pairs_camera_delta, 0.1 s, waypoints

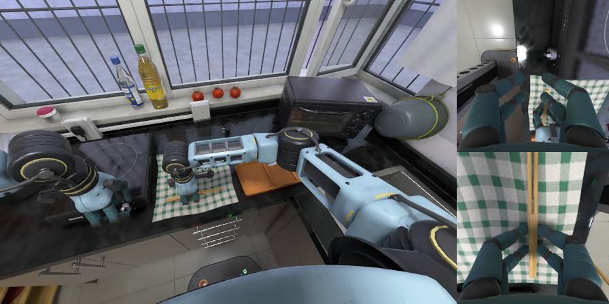R -136 157 564, -1 64 77, 24 75 -62, 10, tips 19 -13 130, 19 13 130, -19 13 130, -19 -13 130. L -294 150 411, 0 64 77, -25 -74 62, 26, tips 19 21 131, 19 -21 131, -19 -21 131, -19 21 131. Base. Head -14 50. Camera 551, 0 -64 -77

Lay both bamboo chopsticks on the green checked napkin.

R: position x=+0 y=+0 z=+0 rotation rx=+0.0 ry=-0.1 rz=+0.1 grip=+5 thumb thumb_x=+0 thumb_y=-3 thumb_z=+0 index index_x=+0 index_y=+3 index_z=+0 middle middle_x=+0 middle_y=+3 middle_z=+0 ring ring_x=+0 ring_y=-3 ring_z=+0 | L: position x=+0 y=+0 z=+0 rotation rx=+0.1 ry=+0.4 rz=+0.2 grip=-1 thumb thumb_x=+0 thumb_y=+0 thumb_z=+0 index index_x=+0 index_y=+0 index_z=+0 middle middle_x=+0 middle_y=+0 middle_z=+0 ring ring_x=+0 ring_y=+0 ring_z=+0 | base forward=+0 left=+0 turn_left=+0.0 | head pan=-0.1 tilt=+0.0
